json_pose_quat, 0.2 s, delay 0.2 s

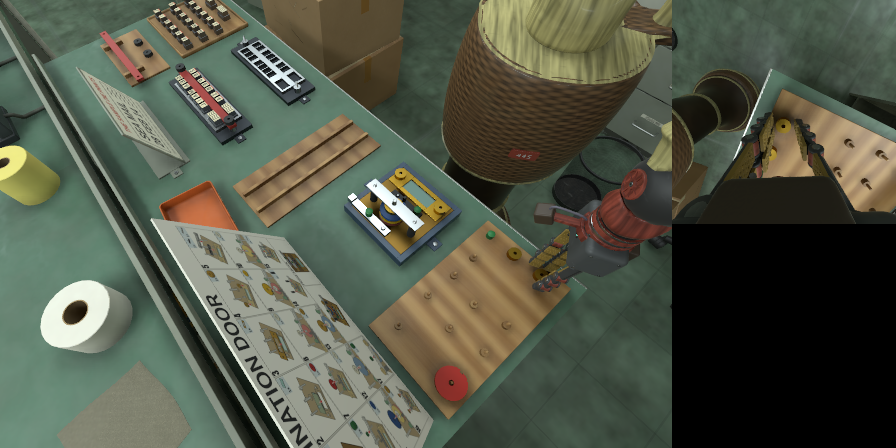R 498 24 32, -1 0 -100, 99 -16 -1, 33. Base. Camera 784 -268 635, -44 -15 -88, -24 97 -4
{"arm": {"position": [0.498, 0.024, 0.032], "rotation": [0.001, -0.761, -0.648, 0.003], "gripper": 0.033}, "base": [0.000, 0.000, 0.000]}

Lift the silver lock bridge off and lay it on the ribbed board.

{"arm": {"position": [0.497, 0.022, 0.032], "rotation": [0.001, -0.762, -0.648, 0.004]}}
